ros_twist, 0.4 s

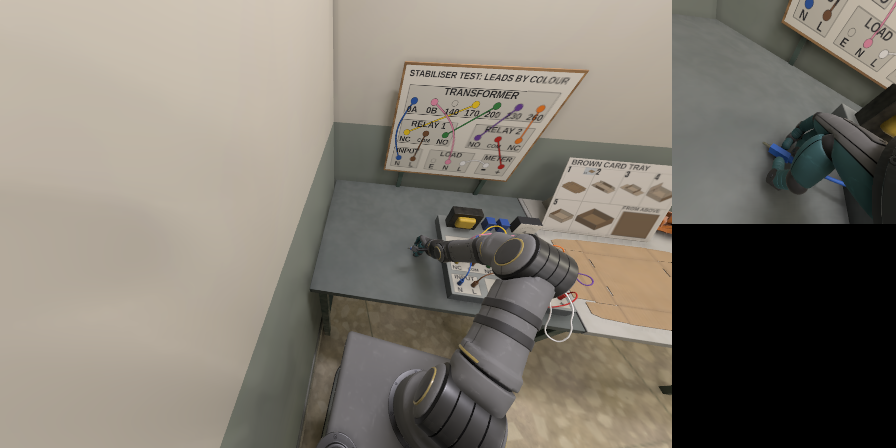R 576 3 3, 1 28 -96, 100 -5 0, 6, tips 15 26 90, 15 53 91, 5 37 62. Base. Camera 14 178 764, 62 17 -77, 26 -97 0

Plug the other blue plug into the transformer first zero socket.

twist: {linear: {x: 0.000, y: 0.000, z: 0.000}, angular: {x: 0.00, y: 0.00, z: 0.00}}
gripper: {position: 0.001}
thumb: {thumb_x: 0.000, thumb_y: 0.000, thumb_z: 0.000}
index: {index_x: -0.001, index_y: -0.010, index_z: 0.000}
middle: {middle_x: 0.000, middle_y: 0.000, middle_z: 0.000}
cmd_vel: {linear: {x: 0.000, y: 0.000}, angular: {z: 0.000}}
